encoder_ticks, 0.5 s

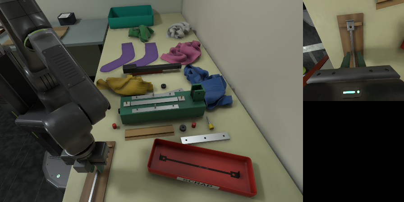R joints 38 35 92 0 53 47, 385 -340 31, 0 0 -100, 100 8 0, 20. Torso joints 329. Base. Camera 597 -527 529, -10 70 -71, 99 10 -4
2483,2446,3091,2049,2654,2585,20,329,0,0,2048

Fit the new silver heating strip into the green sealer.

2483,2449,3092,2049,2650,2585,17,329,0,0,2048
